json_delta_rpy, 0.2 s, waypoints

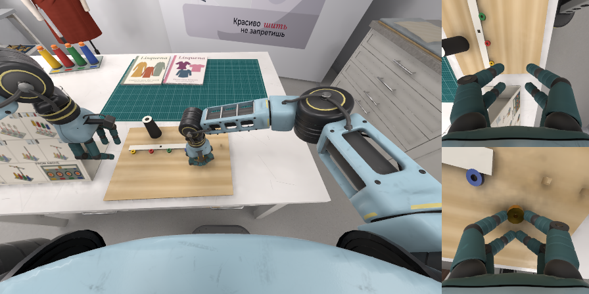R 402 81 23, 0 0 -100, 28 -96 0, 21, tips 19 -18 130, 19 19 131, -19 7 127, -19 -7 127. L 348 332 196, 0 0 -100, -100 -1 0, 34, tips 19 25 131, 19 -25 131, -19 -25 131, -19 25 131. Base. Head 0 57. Camera 123 2 557, 54 0 -84, 0 -100 0

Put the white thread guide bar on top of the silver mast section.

{"right": {"position": {"x": -3.3, "y": -14.9, "z": 29.7}, "rotation": {"roll": -0.1, "pitch": 0.0, "yaw": 5.0}, "grip": 0.06, "thumb": {"thumb_x": 0.0, "thumb_y": 9.8, "thumb_z": -3.1}, "index": {"index_x": 0.0, "index_y": -16.2, "index_z": -6.1}, "middle": {"middle_x": 0.0, "middle_y": -2.2, "middle_z": -1.4}, "ring": {"ring_x": 0.0, "ring_y": 2.2, "ring_z": -1.6}}, "left": {"position": {"x": 33.0, "y": -18.8, "z": -31.6}, "grip": 0.31, "thumb": {"thumb_x": 0.0, "thumb_y": 0.3, "thumb_z": 0.0}, "index": {"index_x": 0.0, "index_y": 0.2, "index_z": 0.0}, "middle": {"middle_x": 0.0, "middle_y": 0.2, "middle_z": 0.0}, "ring": {"ring_x": 0.0, "ring_y": 0.0, "ring_z": -0.1}}, "base": {"forward": -0.4, "left": -0.2, "turn_left": 0.0}, "head": {"pan": 0.2, "tilt": -0.1}}
